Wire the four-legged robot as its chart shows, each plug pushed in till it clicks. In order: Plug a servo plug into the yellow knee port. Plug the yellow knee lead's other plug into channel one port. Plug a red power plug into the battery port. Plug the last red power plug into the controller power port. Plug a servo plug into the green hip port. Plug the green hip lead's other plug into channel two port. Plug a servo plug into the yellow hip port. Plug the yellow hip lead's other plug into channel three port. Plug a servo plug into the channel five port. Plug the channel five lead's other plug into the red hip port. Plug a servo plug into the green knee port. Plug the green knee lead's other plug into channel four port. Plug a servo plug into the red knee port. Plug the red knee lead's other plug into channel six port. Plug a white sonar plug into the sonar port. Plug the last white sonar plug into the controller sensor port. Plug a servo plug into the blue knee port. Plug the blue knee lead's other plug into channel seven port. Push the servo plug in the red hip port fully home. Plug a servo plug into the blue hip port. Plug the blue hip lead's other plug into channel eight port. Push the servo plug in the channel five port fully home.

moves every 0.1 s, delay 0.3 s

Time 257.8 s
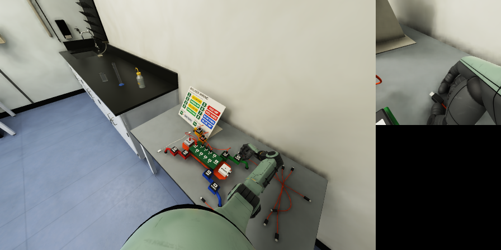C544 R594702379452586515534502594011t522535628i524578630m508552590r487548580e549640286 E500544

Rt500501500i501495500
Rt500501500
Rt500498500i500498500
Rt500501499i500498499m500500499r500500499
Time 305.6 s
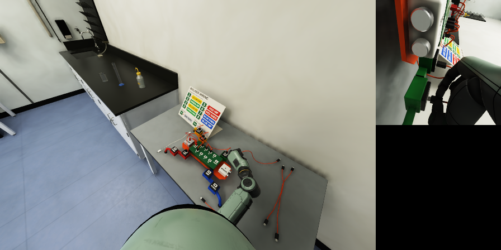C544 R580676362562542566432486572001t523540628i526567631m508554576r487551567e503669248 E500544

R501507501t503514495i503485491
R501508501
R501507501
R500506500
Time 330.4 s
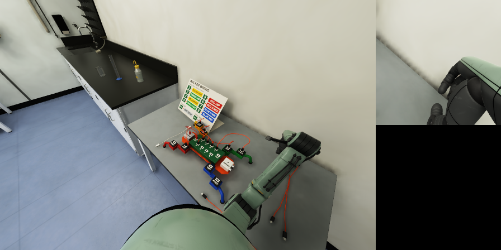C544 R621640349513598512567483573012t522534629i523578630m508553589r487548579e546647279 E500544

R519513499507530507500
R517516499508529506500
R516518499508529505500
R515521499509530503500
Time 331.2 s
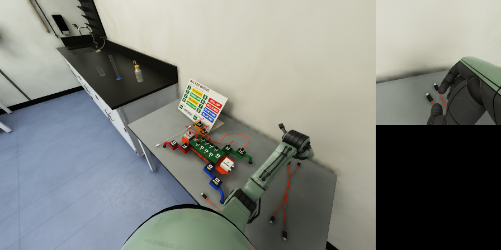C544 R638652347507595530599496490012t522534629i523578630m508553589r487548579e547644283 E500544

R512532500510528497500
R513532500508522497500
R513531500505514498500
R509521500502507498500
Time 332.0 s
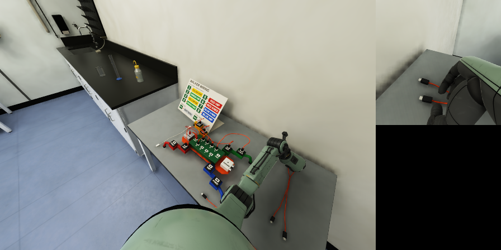C544 R650675347532586539574503432012t522534629i523578630m508553589r487548579e544644286 E500544

R512507505
R516511505
R515512505500499500500
R510513503
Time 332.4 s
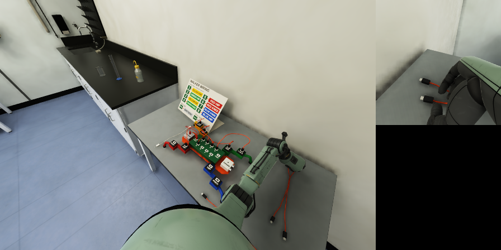C544 R652676348532586539574502433012t522534629i523578630m508553589r487548579e545644287 E500544

R505513501
R501511500
R500508500
hold
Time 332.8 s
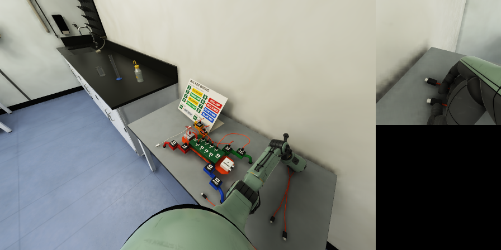C544 R657682350532587538574502433012t522534629i523578630m508553589r487548579e549639289 E500544

hold
Rt500501500i500499501
Rt500504500i500496501
Ri500495500
Rt500503500i501495500
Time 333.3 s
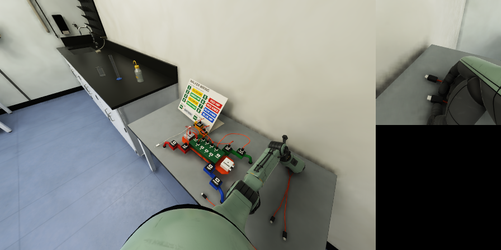C544 R657685350532586539574502433012t522534629i523578630m508553589r487548579e549639289 E500544

Rt500502500i501495500
Ri501495500
R500501500t500502500i500495500
Rt500502500i500495500
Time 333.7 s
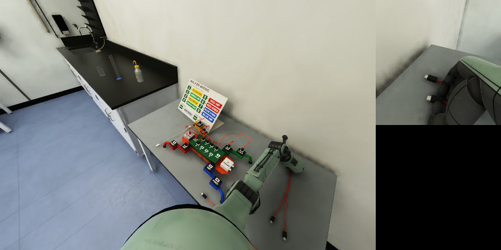C544 R657684350532587539574502433005t522538629i524573631m508553589r487548579e549639289 E500544

Rt500499500i500499500
Rt500504498i501495498m500500499r500500499
Rt501509496i502492495m500499496r500500497
R500499500t501511495i502490494r500500496
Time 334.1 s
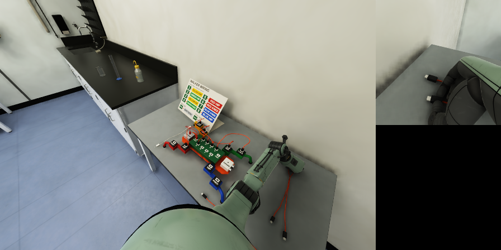C544 R657684350532586539574502433002t522540629i524569631m508553589r487548579e549639289 E500544

R500490500t501510496i502491495m500500496
R499479498t501506498i501493497m500500496r500500497
R495468491499498500500t500503499i500496498m500500496r500500497
R492461484498495500500t500504499i500495498m500500496r500500497
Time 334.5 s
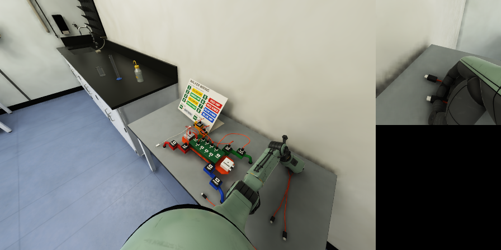C544 R657684349532587539574502433000t523541628i525568631m508552586r487548576e549639288 E500544

R489458478497493500500t500505498i501494497m500500496r500501497
R487458474497492500500t500506498m500500496r500501497
R485457470496491500500t501507497i502493496r500501497
R484455468495489499500t501508497i501492496m500501498r500501497
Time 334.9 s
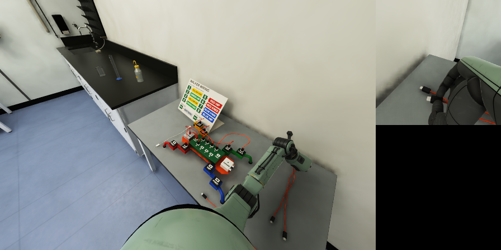C544 R655669344530587538578501437000t522540628i524568631m508552581r487548572e547642286 E500544

R484453467495488499500r500501498
R484453467495488499500m500502499r500502499
R484453467495488499500m500501499r500502499
R483454467494488499500
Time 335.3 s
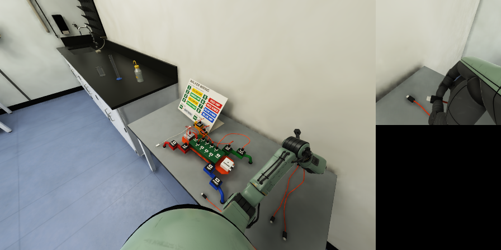C544 R647650331526589537586496449000t522541628i525568631m508553577r487550569e545647279 E500544

R483453466494487499500
R484453466494486498500
R484453466494486494500
R483453466496486488500
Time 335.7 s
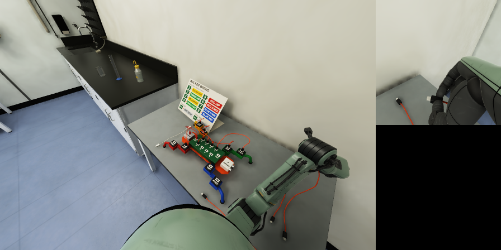C544 R639630316522591534594490466001t522541628i524568631m508554576r487552567e548647274 E500544

R483453465497486483500
R484454464497486481500
R487455468497487480500
R491457474497488481500
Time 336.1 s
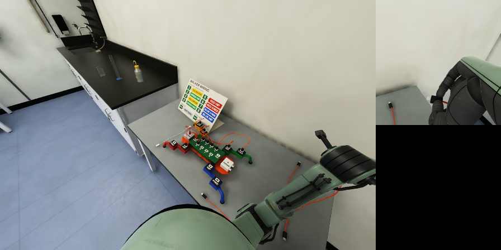C544 R632609302528590533596475487001t522541628i524568631m508554576r487552567e554645269 E500544

R494467482496488485500
R495480491495489491500
R497490496496492496500
Rt501506497i502493496
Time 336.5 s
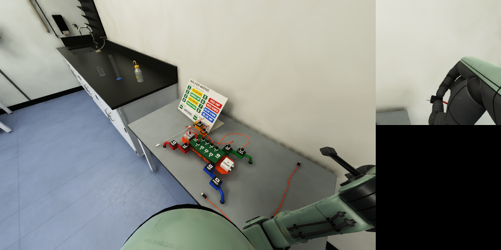C544 R628590289547581535585448507001t522541628i524568631m508554576r487552567e558645259 E500544

hold
Rt500503499i501496498
Rm500500501r500500501
Rr500499501
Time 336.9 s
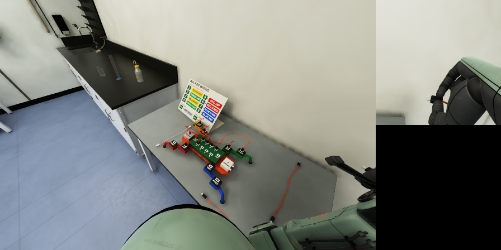C544 R627586287548580536581444518001t522541628i525568631m508554576r487552567e562643254 E500544

hold
R499489500499497498500
R499472500496493496500
R501459504494490494500m500500501
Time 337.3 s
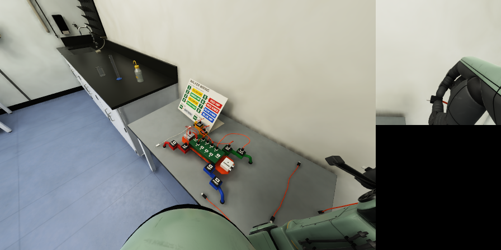C544 R627586287548580536581444517001t522540629i525568631m508554577r487551568e562643254 E500544

R503454512494488492500
R504453521494488491500
R504452529494489491500t501504498i501495497
R503452534494489491500t501505498i501494497m500500499
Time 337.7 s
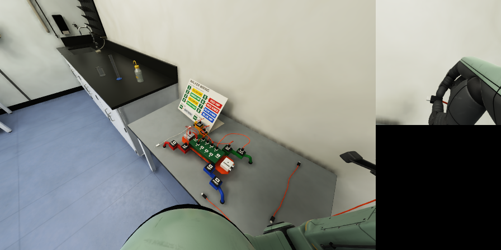C544 R627573289550579536574440530001t522540629i525568631m508554577r487551568e570634254 E500544

R501452535494489492500t501506497r500501499
R499452535493489493500t501507497i501493496m500500498
R496452536493489493500t501508497i501492496
R491453538493489493500
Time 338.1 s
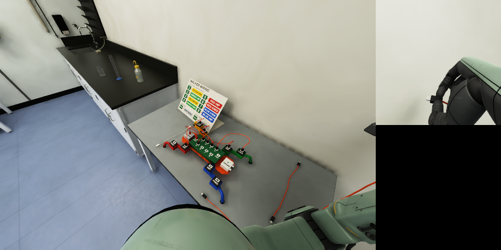C544 R629552302553576537559435549001t522540628i525568631m508554577r487551568e582615260 E500544

R486454538493489493500
R481457536494490492500
R477462534495490490500
R471471533496489489500
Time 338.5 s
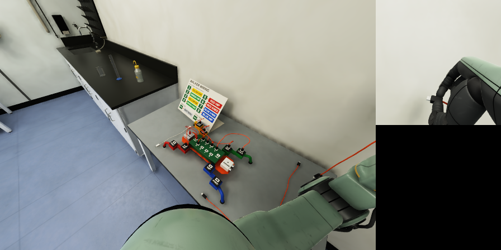C544 R627531318554576537543437565001t522541628i524568631m508554576r487552567e588594273 E500544

R466479533498488488500
R461488531500488488500
R456496530502489487500t501507497
R453501528502489487500t500506497i501493496
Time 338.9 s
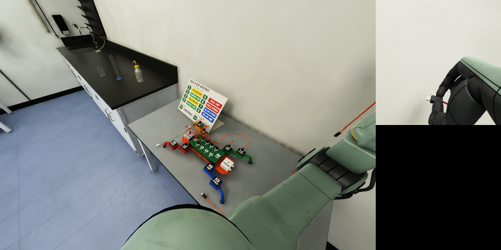C544 R616515334558570540522438576001t522541628i524568631m508554576r487552567e585578286 E500544

R449503527502489488500t501507497
R447504525502490488500t501508496i502492495
R446504524501491488500t501507497i502493496
R446505524501491489500t500506498i501494497
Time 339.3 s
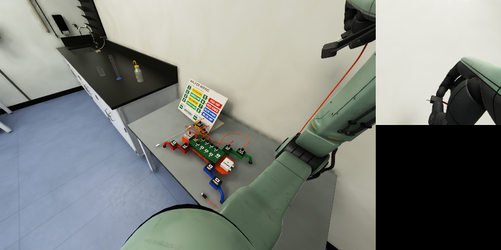C544 R596513347564558551497436576001t522541628i524568631m508554576r487552567e577581299 E500544

R446505523501492489500t500503499i500496498
R446505523501493489500m500500501r500499501
R445504523501494490500
R445504523499495490500m500500502
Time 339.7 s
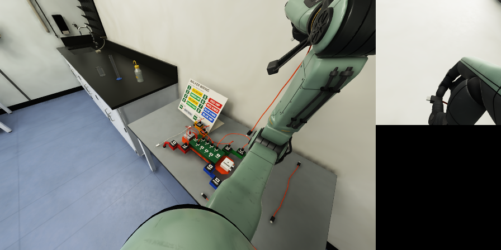C544 R573514359565544561474437573001t522541628i525568631m508554576r487552567e563587314 E500544

R446504524498496490500
R447504526497496491500
R448504527495496492500
R449505528493496493500
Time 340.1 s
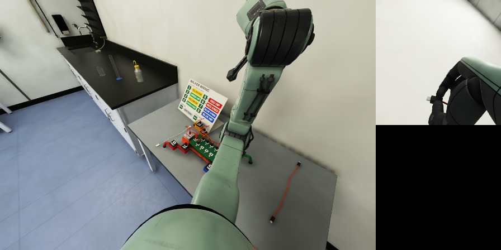C544 R548516369566534567458442570001t522540629i524568631m508554577r487551568e540592328 E500544

R450505530491496493500
R451506532489495494500t501505498
R453507534488494494500i501495497m500500499
R456508537487493495500t500506497i501494496r500501499
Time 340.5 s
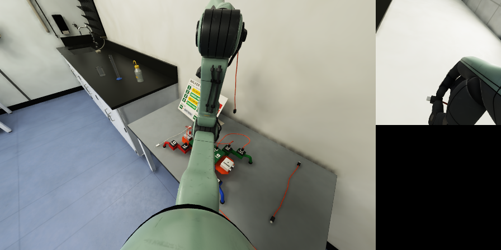C544 R526518382566532568448454572001t522540629i524568631m508554578r487551568e513594338 E500544

R458508539485493495500t500507497i501493496
R459510541484493495500t501508497m500500499
R459511542485493496500i502492496
R460512543489494497500
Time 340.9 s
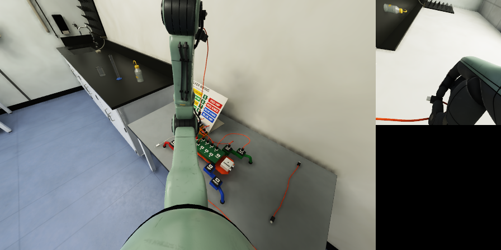C544 R505522398563540567438474574001t522540628i525567631m508554577r487552568e492589341 E500544

R463513543
R464514543
R464514544
R465514544
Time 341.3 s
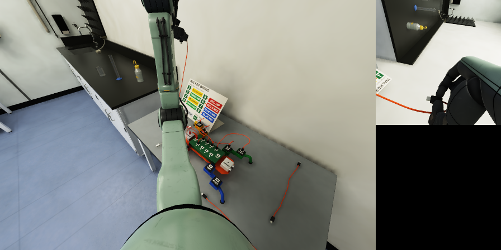C544 R487527417561550562431493572001t522541628i525567631m508554576r487552567e480580341 E500544

R465514544
R467513543
R470513540
R472515537
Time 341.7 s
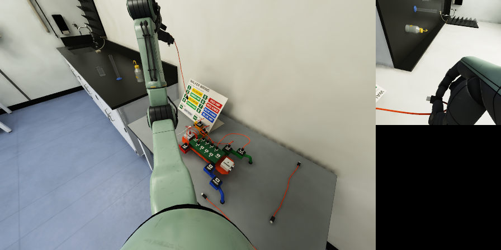C544 R471534437561550562431493572001t522541628i525567631m508554576r487552567e471578340 E500544

R474520534
R476526531
R478534528
R482543525
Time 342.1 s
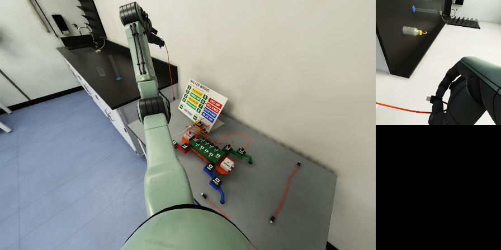C544 R458540454561550562431493572001t522541628i525567631m508554576r487552567e465570339 E500544

R486551521
R489557516
R493560509
R497557501t501507497i501493496
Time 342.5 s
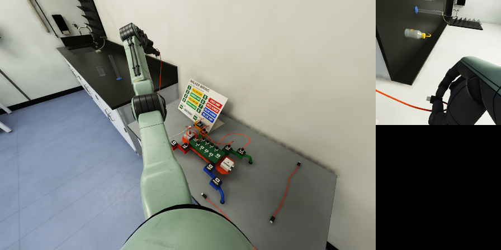C544 R448557466561549563431493572001t522541628i525567631m508554576r487552567e461566338 E500544

R501551492t501504498i500495497
R505542485i500496498
R508529479
R510518475t500505498
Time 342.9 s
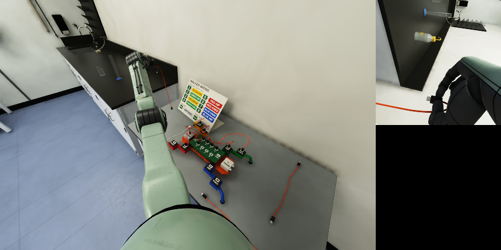C544 R445582468560549563431492572001t522541628i526567631m508554576r487552567e460580336 E500544

R512511471t500506498i501494497
R513507468t501507497
R515504464t501508497i501493496
R516504461i501492496
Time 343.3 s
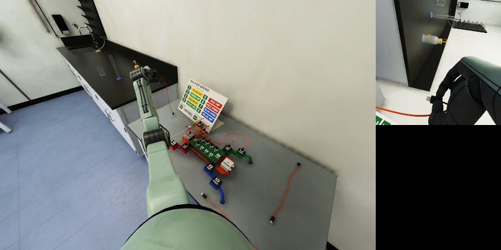C544 R448594458559549564430491571001t522540628i525567631m508554576r487552567e462603331 E500544

R517504457
R519504453499501499500
R520508452
R520514452
